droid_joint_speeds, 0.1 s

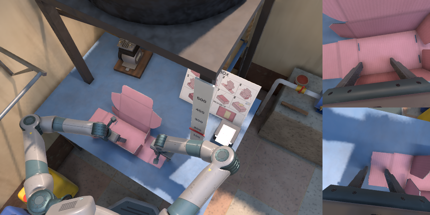R joints 100 32 -121 120 -96 60 -79, 500 -129 19, 1 6 -100, 25 97 7, 64. L joints 78 44 -94 124 62 -79 69, 543 172 17, 25 -6 -97, -25 -97 0, 104. Torso joints 621. Base. Camera 104 -349 1548, 41 19 -89, 29 -96 -7

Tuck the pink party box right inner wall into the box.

[0.00, 0.01, 0.00, 0.01, 0.00, -0.01, -0.04, 0.50, 0.00, 0.00, 0.00, 0.00, 0.00, 0.00, 0.00, 0.19, 0.000, 0.000, 0.000, 0.00]
